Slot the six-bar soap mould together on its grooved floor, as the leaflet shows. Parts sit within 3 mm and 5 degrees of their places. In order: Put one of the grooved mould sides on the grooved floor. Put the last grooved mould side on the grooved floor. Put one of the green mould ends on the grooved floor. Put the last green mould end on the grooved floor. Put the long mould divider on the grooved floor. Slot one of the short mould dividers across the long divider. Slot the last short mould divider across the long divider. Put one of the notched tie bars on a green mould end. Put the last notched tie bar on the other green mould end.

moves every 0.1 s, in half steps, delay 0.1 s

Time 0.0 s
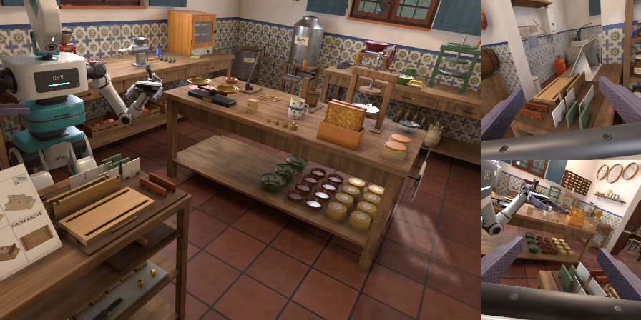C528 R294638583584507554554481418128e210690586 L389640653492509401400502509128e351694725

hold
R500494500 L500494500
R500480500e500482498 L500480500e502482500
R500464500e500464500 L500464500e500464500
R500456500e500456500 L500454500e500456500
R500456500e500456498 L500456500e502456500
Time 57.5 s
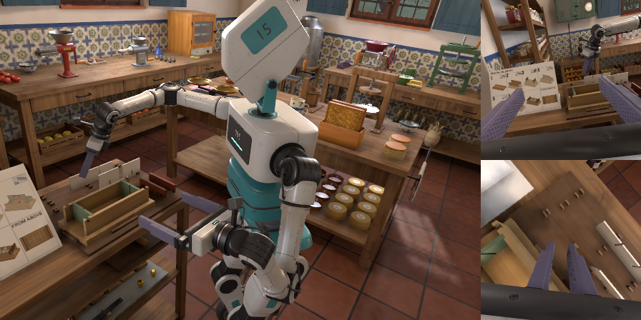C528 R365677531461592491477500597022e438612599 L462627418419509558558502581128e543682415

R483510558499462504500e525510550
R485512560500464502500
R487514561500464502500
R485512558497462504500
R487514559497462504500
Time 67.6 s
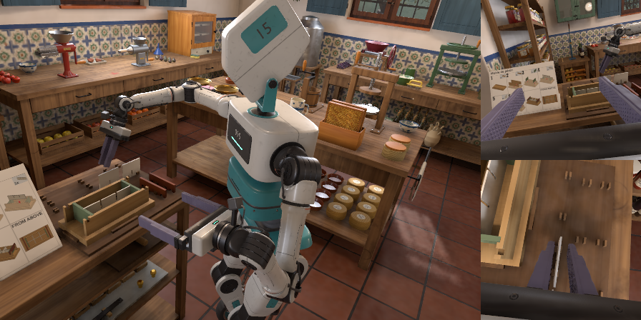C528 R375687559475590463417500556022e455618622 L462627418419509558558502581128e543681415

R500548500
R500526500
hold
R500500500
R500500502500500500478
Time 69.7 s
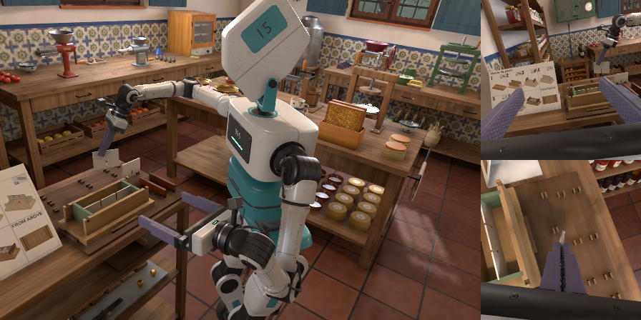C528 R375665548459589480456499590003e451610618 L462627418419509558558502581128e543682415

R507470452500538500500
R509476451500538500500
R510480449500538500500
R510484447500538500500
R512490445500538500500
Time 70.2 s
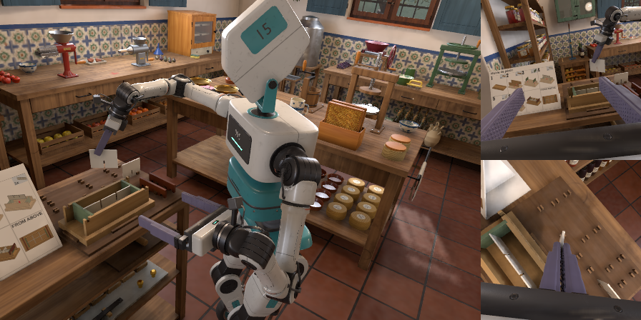C528 R378658535455589496490499599003e441605602 L462627419419509558558502581128e543682415

R512494445500538500500
R512498447500538500500
R512504447498538500500
R512512447498538500500
R512518447500538500500
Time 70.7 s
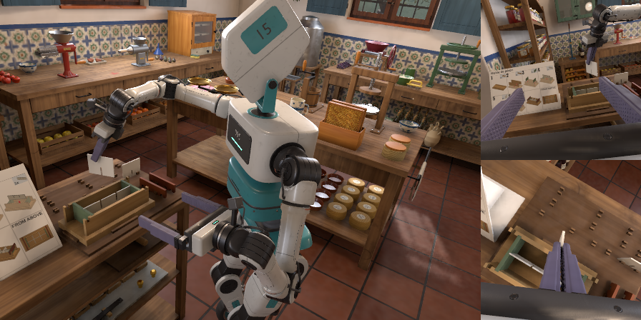C528 R381657520457590512526500597003e433603581 L462627418419509558558502581128e543682415

R513526452500536500500e487502418
R512540457500534502500e491512427
R511550465500530502500e495520440
R506550479500518500500
R501542492500506500500
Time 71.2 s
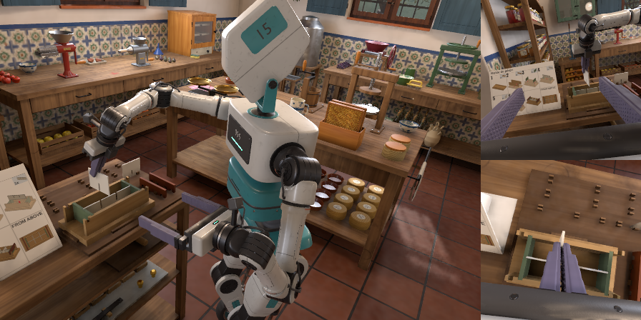C528 R385667509463589525555499584003e431607563 L462627418419509558558502581128e543682415

R500524500
hold
hold
hold
R500504500
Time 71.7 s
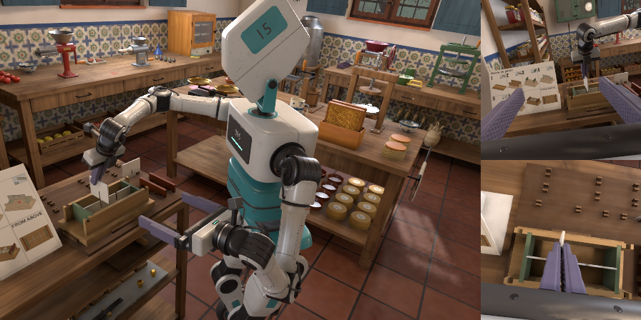C528 R385672508463589525555499583003e431608563 L462627418419509558558502581128e543682415

R500508500
R500512500500502500500
R500514500
R500524500
R500534500
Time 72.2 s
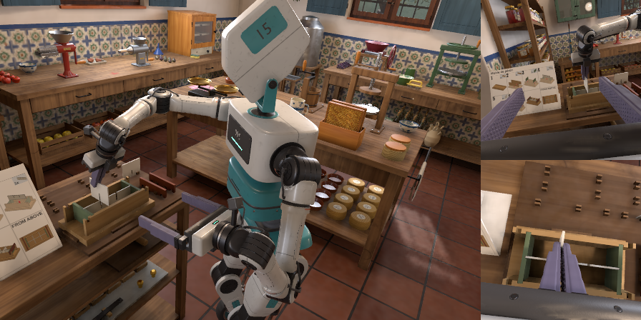C528 R385675509463589526556499583003e431610563 L462627418419509558558502581128e543682415

R500534500
R500528500
R500522500
R500522500
R500528500
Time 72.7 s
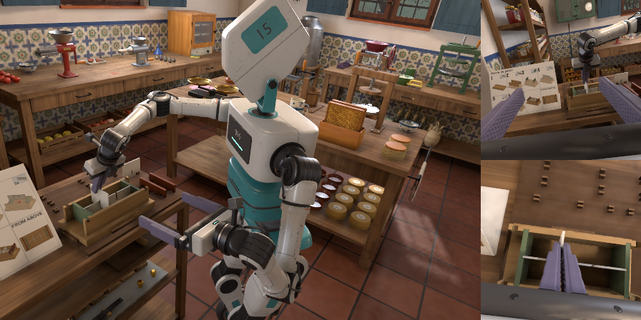C528 R384681509463589526556500583003e431613563 L462627418419509558558502581128e543682415

R500534500
R500536500
R500534500
R502526500
R502520500
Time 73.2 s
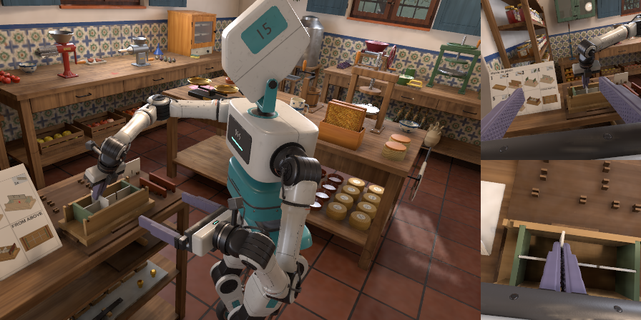C528 R384688509463589526556500583003e431617562 L462627418419509558558502581128e543682415

hold
R500508500
hold
hold
R502504500500500498511
R502502500
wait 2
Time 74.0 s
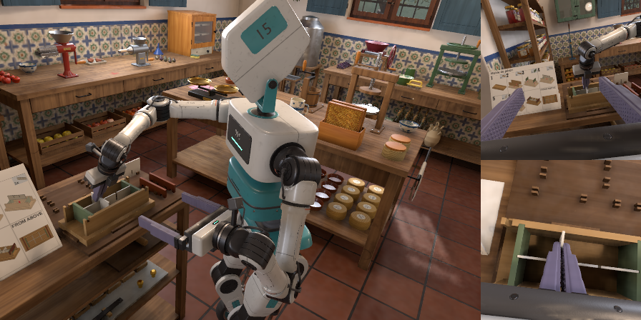C528 R384689509463589526556499583003e431617562 L462627418419509558558502581128e543682415

hold
R498498500
hold
R500498498
hold
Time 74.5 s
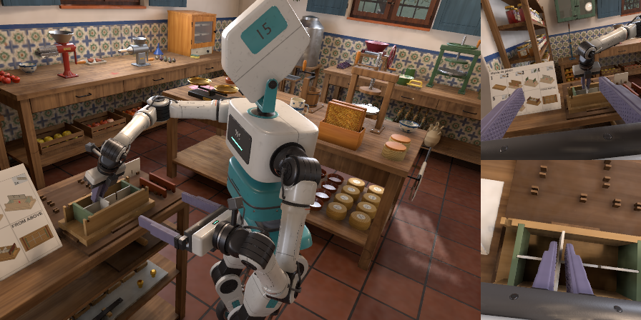C528 R385689509464589526556499583014e431617562 L462627418419509558558502581128e543682415

hold
hold
R500462502500498500508
R499426506500496500500
R500424522500484500500
R502446543500472500500
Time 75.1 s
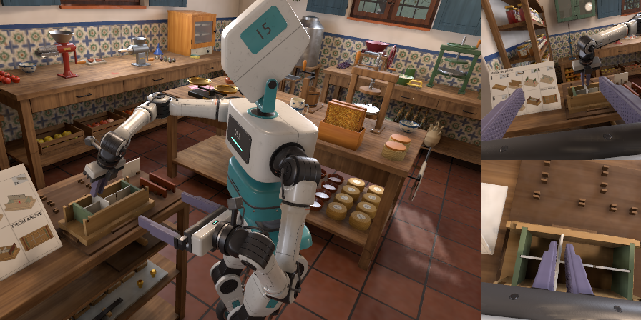C528 R385679509463589525554499584022e431611567 L462627418419509558558502581128e543682415

R502466555500466500500
R503482558500464500500
R504492556500464498500
R503496558500464498500
R503500558500464498500
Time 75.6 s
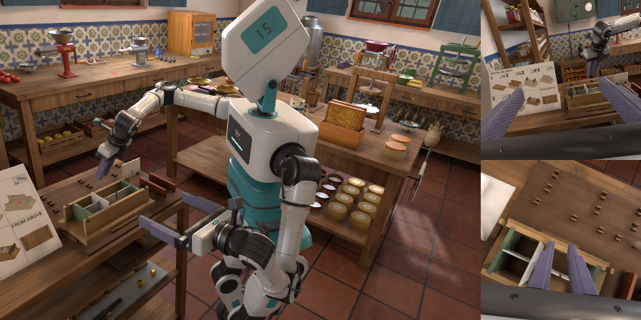C528 R385672524457589511523499597022e436609592 L462627418419509558558502581128e543682415

R503502558500464498500
R503504558500464498500e544498581
R505506558500464500500
R506508556500464500500
R506510556500464498500
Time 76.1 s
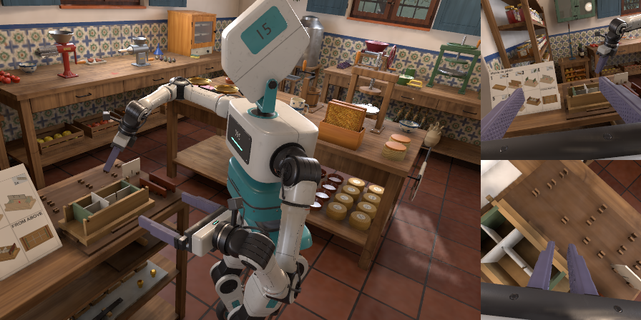C528 R386673540456590495489499599022e448610614 L462627418419509558558502581128e543682415

R504510556500462498500
R505510558500462498500
R505510558500464500500
R506510556500464500500
R508512556500462500500
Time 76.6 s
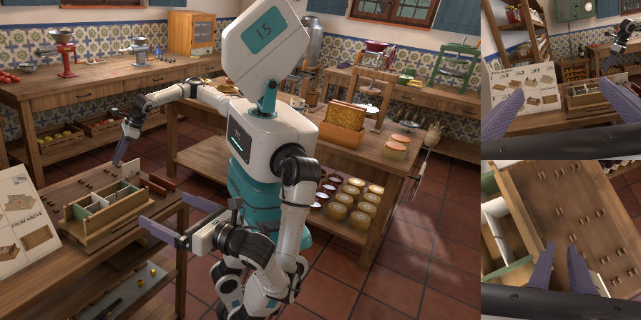C528 R388676556461590481455500590022e463613628 L462627418419509558558502581128e543682415

R507512558500462500500
R508514556500464498500
R508514556502464498500
R507516558502462500500
R507516560500464500500
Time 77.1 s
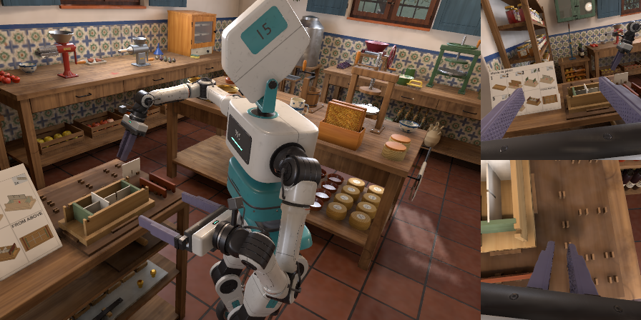C528 R390679571470590469428500569022e473614635 L462627418419509558558502581128e543682415

R507516558500474500500
R505512552502486500500
R503508529502494500500
hold
hold
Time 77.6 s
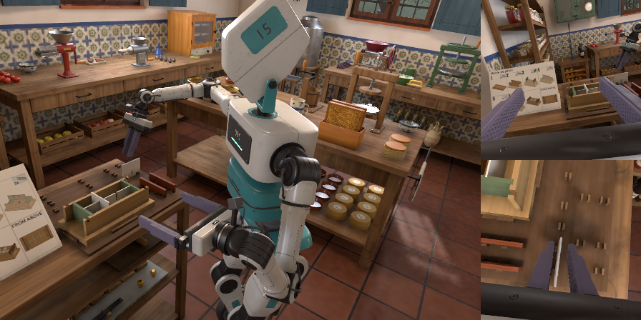C528 R391682583476590464417500556022e477614636 L462627419419509558558502581128e543682415

R500500500
R500506500
R500532500
R500558500
R500562502
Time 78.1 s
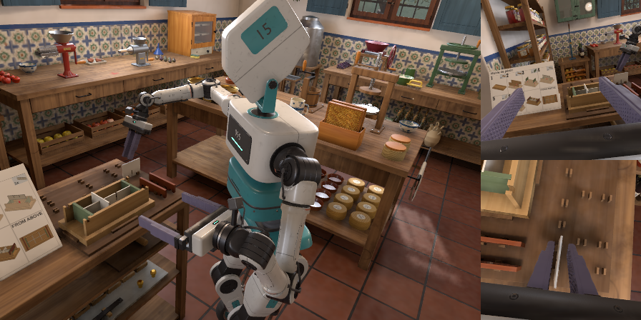C528 R391689583476590465417500556022e476615636 L462627418419509558558502581128e543682415

R500548502
R500526500500500500500
hold
R500500500
R502500500500500500478
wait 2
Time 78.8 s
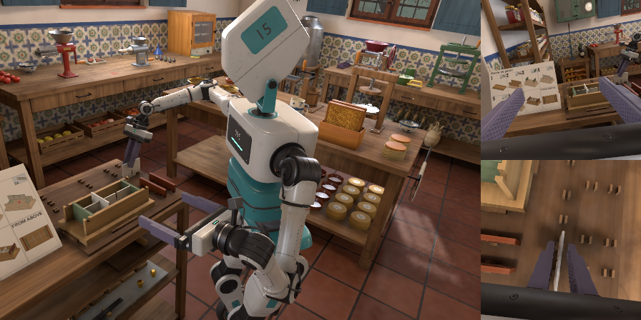C528 R391696583476590464417500556022e475616635 L462627418419509558558502581128e543682415

hold
hold
hold
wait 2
R498462500
R498424498500504500500
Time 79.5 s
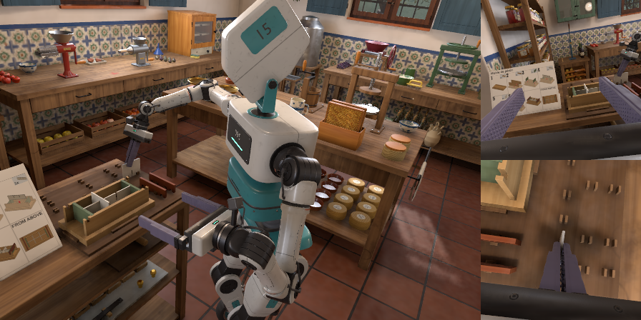C528 R392695583476590465417500556003e475615636 L462627418419509558558502581128e543682415

R500412492500518500500
R499420486500530500500
R498432477500536500500
R498442469500538500500
R499448461500538500500
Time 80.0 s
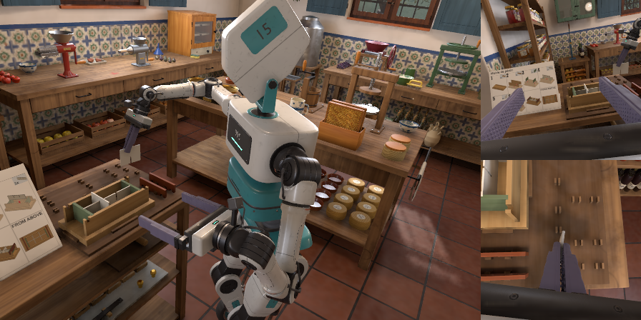C528 R391674579468590471432500573003e477614636 L462627418419509558558502581128e543682415

R500452457498538498500
R499458453498538500500
R500466447500538500500e460486476
R502470443500538500500e453482471
R503474442500538500500e446480463
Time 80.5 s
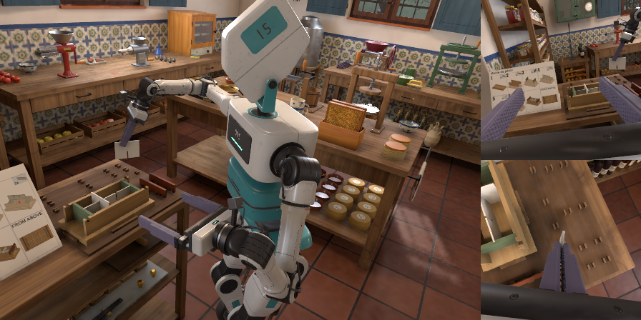C528 R391662567460590484462500593003e467611631 L462627419419509558558502581128e543681415

R503480442498538500500
R501482441498538500500
R503486440500538500500
R504490438500538500500
R504494438500538500500
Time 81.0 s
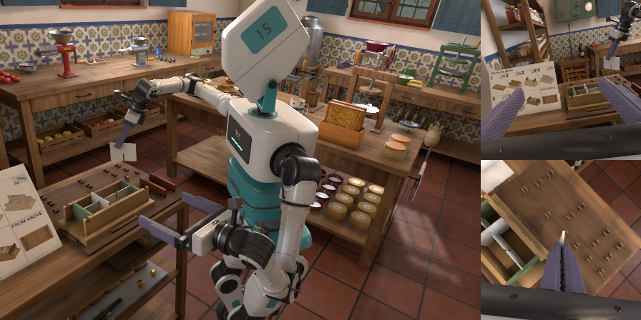C528 R392657550457590499497500600003e451606617 L462627419419509558558502581128e543682415

R504500438500538500500
R506506438498538500500
R506510438498538500500
R505518440500538500500
R504526444500538500500e467494416
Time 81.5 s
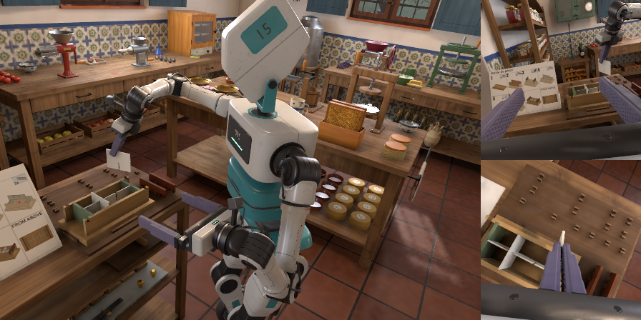C528 R393658533459590514533500594003e437603594 L462627419419509558558502581128e543682415

R505538450500534500500e474506424
R506548456498530502500e480518435
R503552474498518502500
R500542490500506500500
R500524498
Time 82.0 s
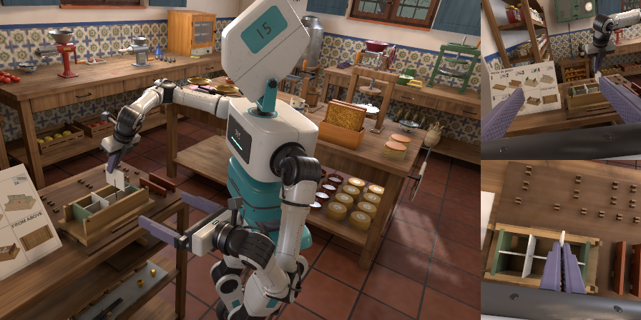C528 R394670523464590524556500583003e432607580 L462627418419509558558502581128e543681415

R500508500
hold
hold
R500504500
R500508500
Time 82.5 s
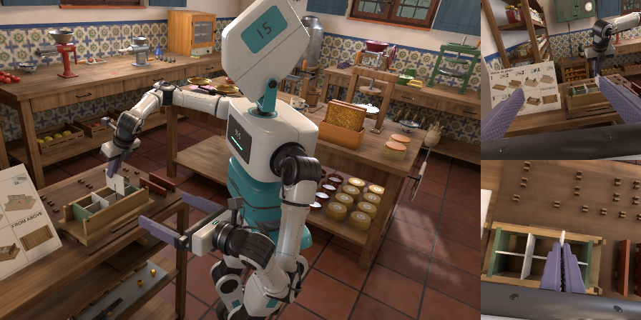C528 R394672523464590524556500583003e432608580 L462627418419509558558502581128e543681415

R500512500
R500514500
R502524500
R502534500
R500534500
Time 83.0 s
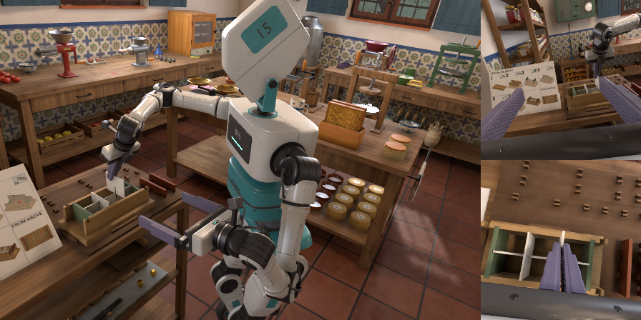C528 R394676523464590524556500583003e432610580 L462627418419509558558502581128e543681415

R500528500
R502522500
R502522500
R500530500
R500536500
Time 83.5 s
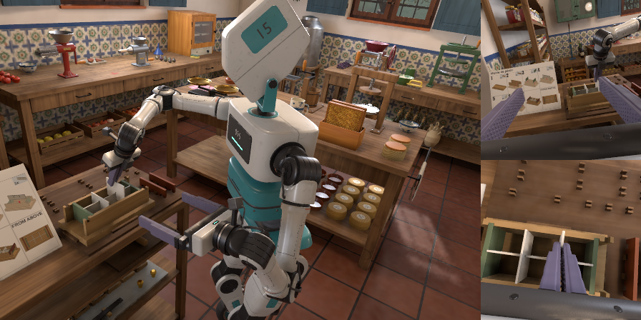C528 R394682523464590524556500583003e432613580 L462627418419509558558502581128e543681415

R502536500
R502532500
R502526500
R502520500
R502514500
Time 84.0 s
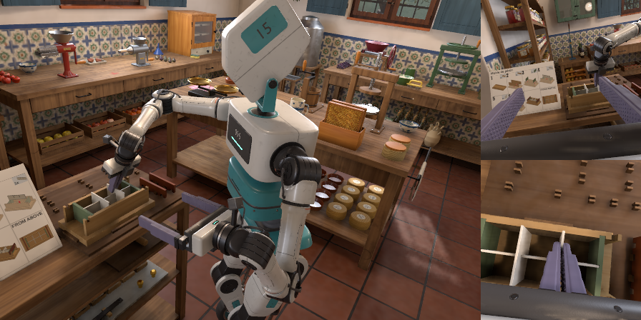C528 R394689523464590524556500583003e432616579 L462627418419509558558502581128e543681415

hold
hold
R502504500500500498511
R502500500
hold
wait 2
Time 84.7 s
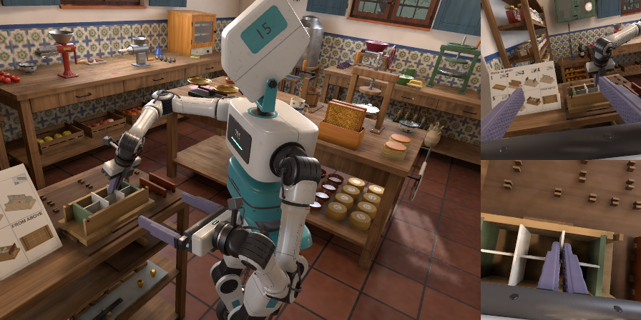C528 R394689523465590524555500583014e432616579 L462627418419509558558502581128e543681415

hold
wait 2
R500460500500500500514
R505422507
R520420532498500500500e510458543
R539442562498500498500e520470569
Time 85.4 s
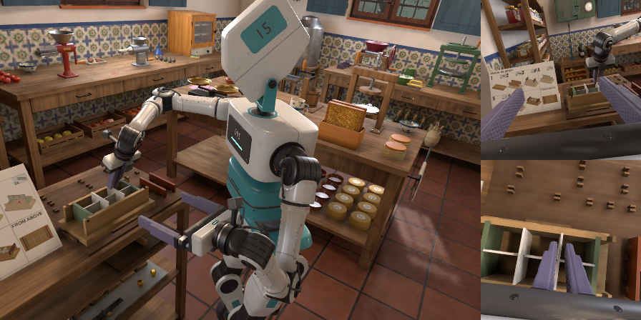C528 R395679524465590524555500583014e433610584 L462627418419509558558502581128e543681415

R552472583499502496500e529484585
R558498590497502495500
R560516593497500493500
R560524593499500494500
R558530590499500494500
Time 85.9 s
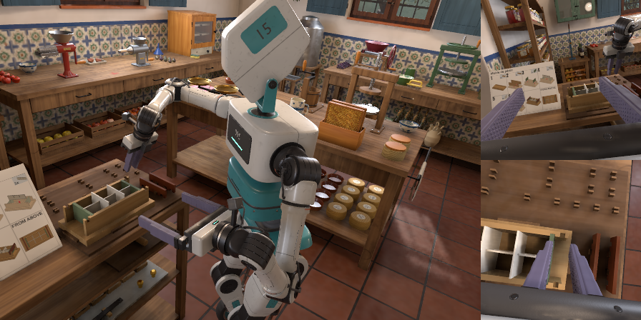C528 R410675547468592521555501583028e445610609 L462627418419509558558502581128e543682415

R557532588499500496500
R555534586499500496500
R552534579499502496500
R543530565499502496500
R532522549
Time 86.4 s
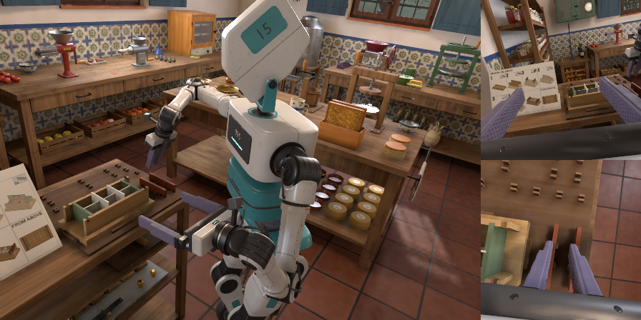C528 R424684570471594519556500583028e465614630 L462627419419509558558502581128e543682415

R518512526
hold
hold
R498500502
R500500502
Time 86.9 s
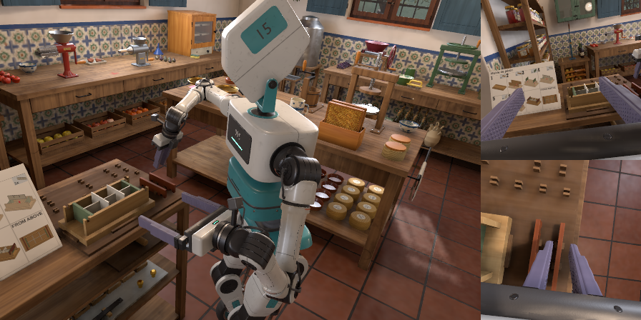C528 R428686574472594519556500583028e469615633 L462627418419509558558502581128e543682415

R500504500
R500528500
R500552500
R500562500
R500560500
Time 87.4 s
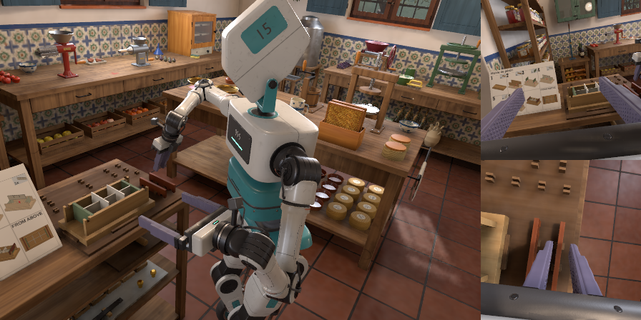C528 R428694575472594520556500583028e468616632 L462627418419509558558502581128e543682415

R500548500
R500534500
R500518500
R500506498
hold
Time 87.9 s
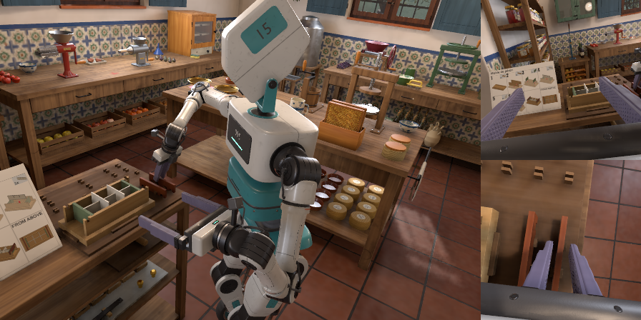C528 R427703575472594519556500583028e466618631 L462627418419509558558502581128e543682415

R500500500500500500472
hold
hold
hold
hold
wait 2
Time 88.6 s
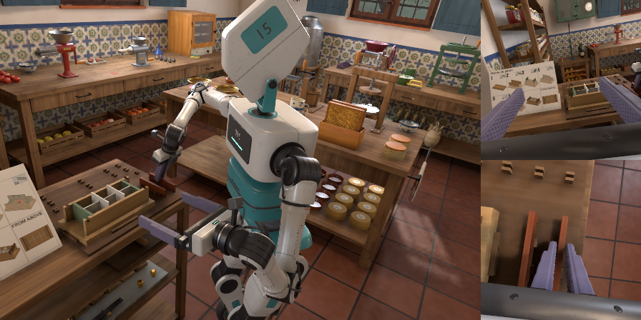C528 R427703575472594519556500583009e466618631 L462627418419509558558502581128e543682415

hold
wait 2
R500464498
R497430493
R486416477e483480491
R473418458e455478471
